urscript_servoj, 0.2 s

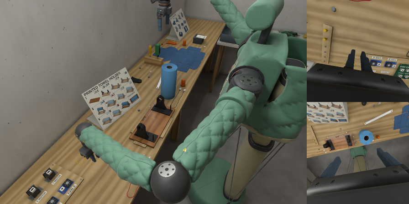R joints 119 44 -91 114 -63 98 -108, 630 -128 620, 0 0 -100, 0 -100 0, 110. L joints 95 79 -111 98 89 -76 14, 675 646 181, -5 1 -100, 9 100 0, 18. Torso joints 849. Base. Camera 146 1041 1098, 32 -67 -67, -90 -43 -1
servoj([2.0824, 0.7614, -1.5930, 1.9879, -1.1006, 1.7171, -1.8841]) # right
rq_move(0) # right
servoj([1.6502, 1.3730, -1.9327, 1.7115, 1.5530, -1.3294, 0.2457]) # left
rq_move(213) # left
set_torso([0.849])
set_base([0.000, 0.000, 0.0000])

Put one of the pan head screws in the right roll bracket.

servoj([2.0833, 0.7612, -1.5923, 1.9881, -1.0995, 1.7175, -1.8837]) # right
servoj([1.6334, 1.2799, -1.9361, 1.6809, 1.5685, -1.3304, 0.2706]) # left
set_base([0.000, 0.000, 0.0001])
